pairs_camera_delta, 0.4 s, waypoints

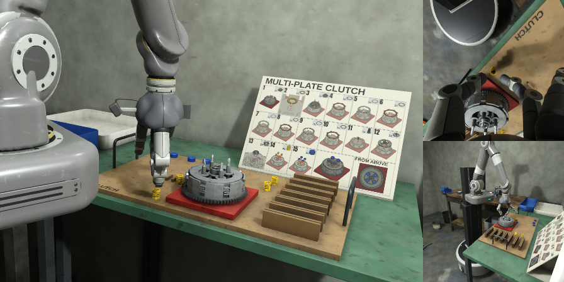R -118 67 835, -7 96 25, -26 -26 93, 27, tips 0 -26 176, 30 125 157, 0 24 178, -30 124 157. Camera 360, 7 -96 -25

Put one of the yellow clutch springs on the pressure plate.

position x=-2 y=+33 z=+9 rotation rx=+0.1 ry=+0.2 rz=+0.1 grip=+1 thumb thumb_x=+0 thumb_y=+0 thumb_z=+0 index index_x=+0 index_y=-1 index_z=+1 middle middle_x=+0 middle_y=+0 middle_z=+0 ring ring_x=+0 ring_y=+0 ring_z=+0
